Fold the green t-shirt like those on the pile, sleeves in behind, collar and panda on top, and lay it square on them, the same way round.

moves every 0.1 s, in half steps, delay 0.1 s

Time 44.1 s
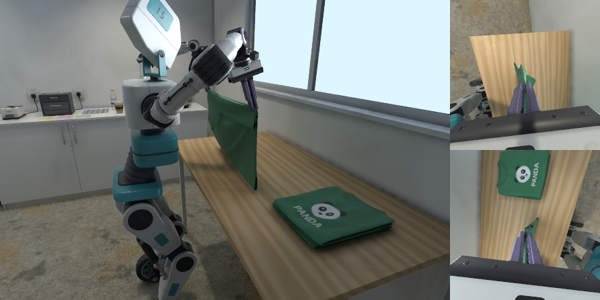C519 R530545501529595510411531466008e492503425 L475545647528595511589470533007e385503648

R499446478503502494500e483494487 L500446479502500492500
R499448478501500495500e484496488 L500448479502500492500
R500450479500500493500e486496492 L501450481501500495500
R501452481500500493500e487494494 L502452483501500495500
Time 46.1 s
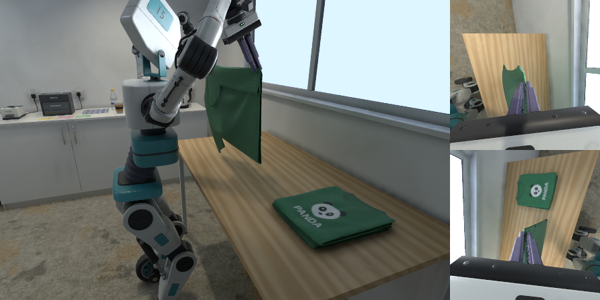C519 R530509487544588516417547469007e483498421 L475509634543589516583454531007e383488635

hold
R498500497
hold
hold
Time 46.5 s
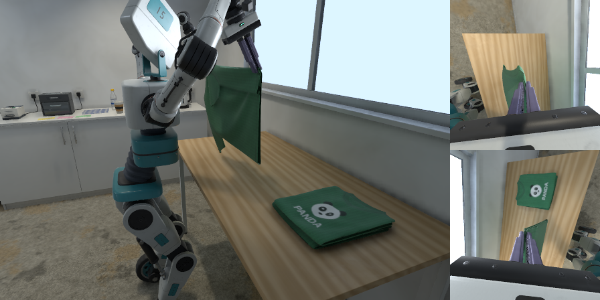C519 R529509486544588516417547469007e483498421 L475509634543589516583454531007e383488635

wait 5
R508510502 L506512503
R516522504 L513524506
R520530507 L517528506
R520530507 L517526506
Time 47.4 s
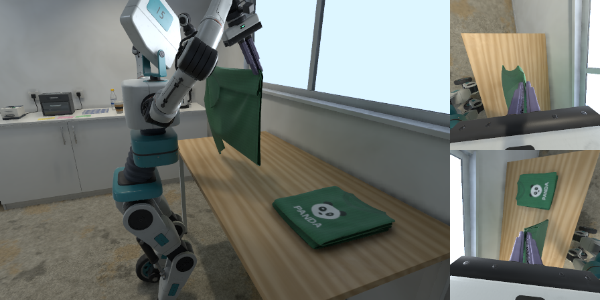C519 R531512487544588516417547469007e484500420 L477512634543589516583454531007e383489636

R526522508e503504501 L524522509
R531518510 L530518513
R535514512 L535516512
R535514512 L535514512
